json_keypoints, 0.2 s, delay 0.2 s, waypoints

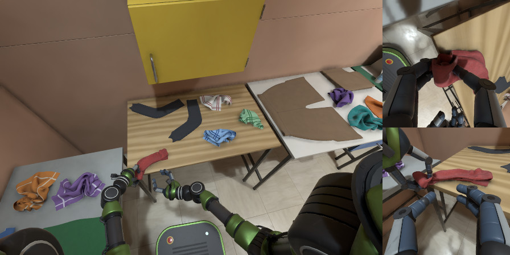R 418 115 815, 75 59 -29, 62 -79 0, 39, tips 0 -29 146, 12 28 147, -12 28 147. L 456 234 788, 40 -16 -90, 84 -33 43, 20, tips 0 19 143, 12 -18 145, -12 -18 145. Base. Head -9 54. Camera 103 -11 1678, 57 -9 -81, -15 -99 0
{"right": {"points": [327.6, 44.2, 849.7, 399.4, 138.7, 815.1, 436.1, 92.2, 815.0], "thumb": [0.0, -28.7, 145.9], "index": [11.5, 27.7, 146.7], "middle": [-11.5, 27.6, 147.1]}, "left": {"points": [408.0, 252.7, 896.8, 472.5, 227.5, 796.8, 438.8, 240.5, 779.7], "thumb": [0.0, 18.9, 143.5], "index": [11.5, -18.1, 145.2], "middle": [-11.5, -18.3, 145.3]}, "base": [0.0, 0.0, 0.000], "head": [-0.152, 0.951]}

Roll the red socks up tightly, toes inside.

{"right": {"points": [327.7, 44.3, 849.6, 399.5, 138.8, 815.0, 436.3, 92.2, 814.9], "thumb": [0.0, -28.8, 145.9], "index": [11.5, 27.6, 146.7], "middle": [-11.5, 27.7, 147.0]}, "left": {"points": [444.4, 239.2, 915.5, 477.0, 227.1, 798.8, 438.8, 241.5, 793.9], "thumb": [0.0, 19.9, 144.5], "index": [11.5, -19.1, 146.2], "middle": [-11.5, -19.2, 146.3]}, "base": [-0.1, 0.0, 0.000], "head": [-0.152, 0.949]}
